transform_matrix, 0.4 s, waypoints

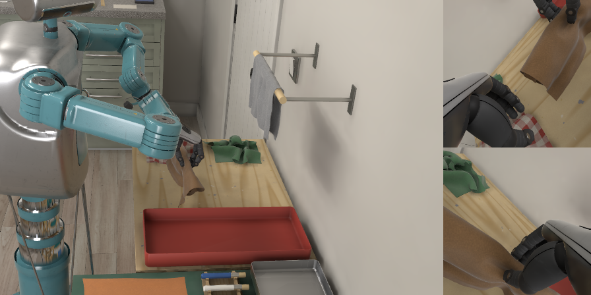R 446 -44 114, 0 0 -100, 100 4 0, 8, tips 15 35 123, 22 57 125, 4 59 125. L 386 144 93, 0 0 -100, -99 16 0, 29, tips 15 -25 124, 21 -69 125, 4 -69 125. Base. Camera 262 -1662 1019, 15 87 -46, 99 -14 8
right matrix: -0.044 0.999 -0.001 0.446 0.999 0.044 -0.002 -0.044 -0.002 -0.001 -1.000 0.114; gripper: 0.008; thumb: 0.015 0.035 0.123; index: 0.022 0.057 0.125; middle: 0.004 0.059 0.125
left matrix: -0.165 -0.986 -0.001 0.386 -0.986 0.165 -0.002 0.144 0.002 0.001 -1.000 0.093; gripper: 0.029; thumb: 0.015 -0.025 0.124; index: 0.021 -0.069 0.125; middle: 0.004 -0.069 0.125
base: 0.000 0.000 0.000

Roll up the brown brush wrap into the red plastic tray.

right matrix: -0.133 0.991 0.000 0.449 0.991 0.133 -0.003 -0.060 -0.003 0.000 -1.000 0.121; gripper: 0.000; thumb: 0.015 0.040 0.123; index: 0.021 0.052 0.124; middle: 0.004 0.057 0.125
